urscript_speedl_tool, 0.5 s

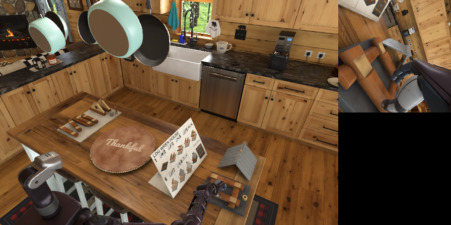R 275 1052 722, 48 88 0, 41 -23 88, 41, tips 12 12 104, 20 66 105, 6 67 105, -8 34 53, -18 33 49. Base. Camera 2043, -1 58 82, 100 1 0

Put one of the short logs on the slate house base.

speedl(in_tool([-0.025, 0.012, -0.056, 0.00, 0.00, 0.00]), a=5)
rq_move(124)
set_thumb([0.000, 0.000, 0.000])
set_index([0.000, 0.000, 0.000])
set_middle([-0.001, -0.002, -0.002])
set_ring([0.000, 0.000, 0.005])
set_little([0.000, 0.000, 0.002])
set_base([0.000, 0.000, 0.000])
